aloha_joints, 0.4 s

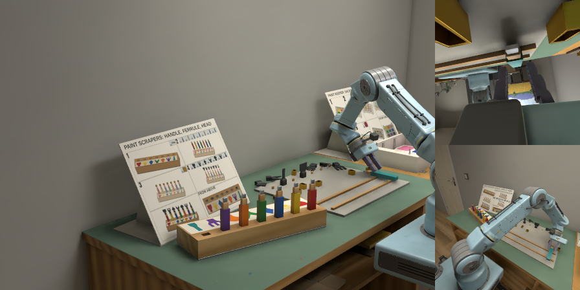R joints 21 55 -12 80 -44 103 -58, 464 -287 899, -71 0 -71, 0 -100 0, 30. Torso joints 519. Base. Camera -519 1579 1526, 66 -70 -26, -73 -69 0
[0.367, 0.965, -0.215, 1.392, -0.764, 1.795, -1.019, 0.41, 0.519, 0.000, 0.000, 0.000]

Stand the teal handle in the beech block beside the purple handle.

[0.368, 0.961, -0.213, 1.422, -0.752, 1.754, -0.993, 0.41, 0.519, 0.000, 0.000, 0.000]
